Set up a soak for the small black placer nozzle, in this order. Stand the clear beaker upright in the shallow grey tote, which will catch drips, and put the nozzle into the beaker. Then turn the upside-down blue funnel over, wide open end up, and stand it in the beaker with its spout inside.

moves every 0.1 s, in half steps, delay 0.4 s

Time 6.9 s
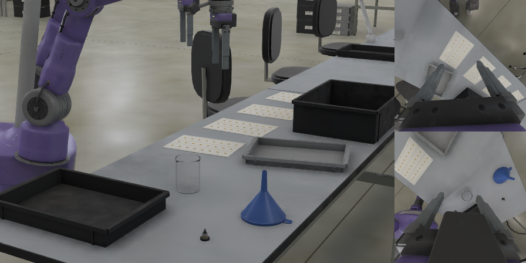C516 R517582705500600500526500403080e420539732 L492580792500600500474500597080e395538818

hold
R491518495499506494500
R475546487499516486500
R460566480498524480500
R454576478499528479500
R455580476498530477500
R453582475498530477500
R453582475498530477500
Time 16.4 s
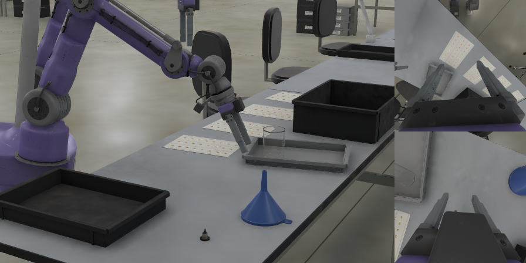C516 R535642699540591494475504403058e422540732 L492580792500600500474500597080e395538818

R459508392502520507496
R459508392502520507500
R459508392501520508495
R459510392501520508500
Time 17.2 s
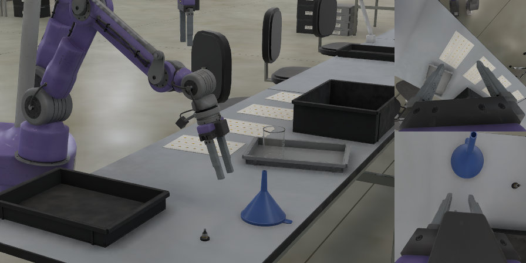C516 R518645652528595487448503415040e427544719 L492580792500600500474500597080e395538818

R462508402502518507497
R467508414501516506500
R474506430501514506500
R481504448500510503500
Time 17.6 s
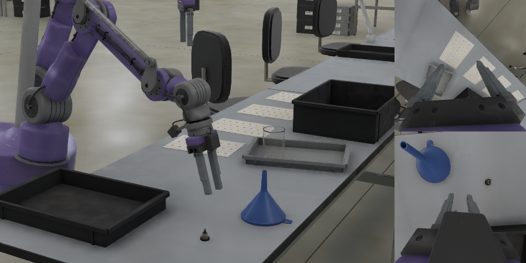C516 R510647629521597485436502424032e430549708 L492580792500600500474500597080e395538818

R487502469500506503500
R495500488
R500500497499500502497
R500500500498500499497
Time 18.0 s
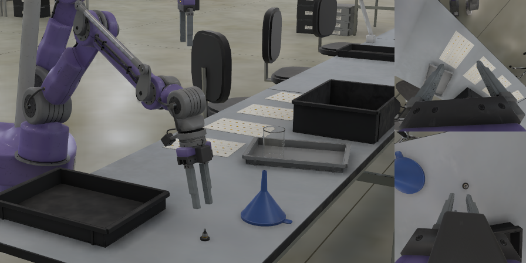C516 R503649612515598485427500431029e432555698 L492580792500600500474500597080e395538818

hold
hold
hold
hold
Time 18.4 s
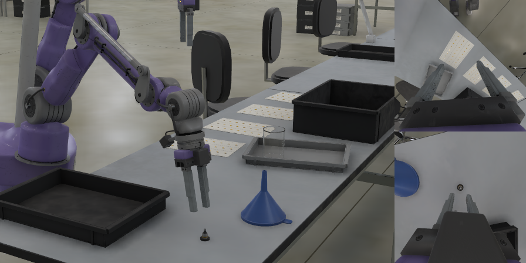C516 R502649609514598484426500433029e432557696 L492580792500600500474500597080e395538818

R504528495502500501500
R508556491502500501496
R510564490
R509554492500500500493
R505540494
R504530495
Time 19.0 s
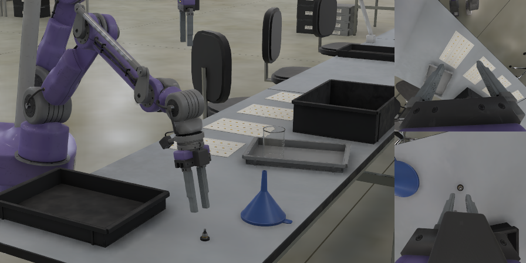C516 R502651609514598485426500433026e433557695 L492580792500600500474500597080e395538818

R503518497
hold
hold
hold
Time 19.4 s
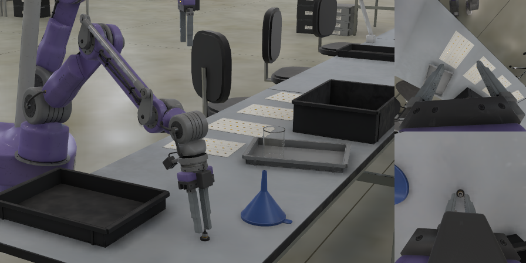C516 R504662607514598485426500433019e436563691 L492580792500600500474500597080e395538818

R500500500500500500481
R500500500
hold
hold
R502482507500496500500 L504506495495496503496
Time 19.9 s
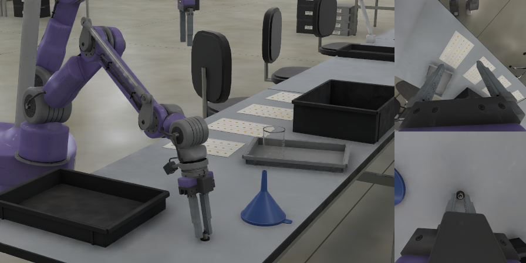C516 R504665607514598485426500433019e437564690 L492580792500600500474500597080e395538818

R508452519500490500500 L512514489483488512500
R519438544500484500500 L517522485476480517493
R529444572500482500500 L520524485472478518500
R536456592500482500500 L518522484472478518496
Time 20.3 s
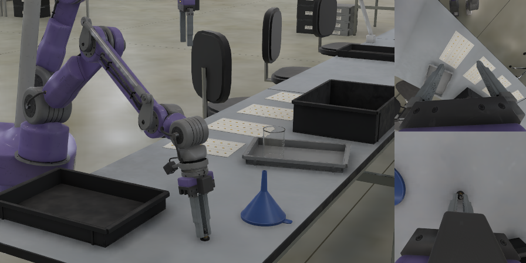C516 R504665607514598485426500433012e437564690 L492580792500600500474500597080e395538818

R537460597500482500500 L520520482472478518500
R537462597500482500500 L521522481475480518496
R537462597500484500500 L520522482473480517500
R537464597502484501500 L520520482472478518497
